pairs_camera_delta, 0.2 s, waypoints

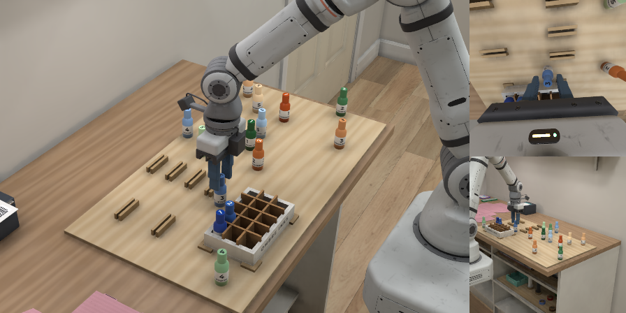R -29 44 1357, -3 82 58, 51 -48 71, 36. Camera 894, 3 -82 -58

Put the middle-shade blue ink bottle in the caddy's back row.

position x=+0 y=+0 z=+0 rotation rx=+0.0 ry=+0.0 rz=-0.1 grip=-36
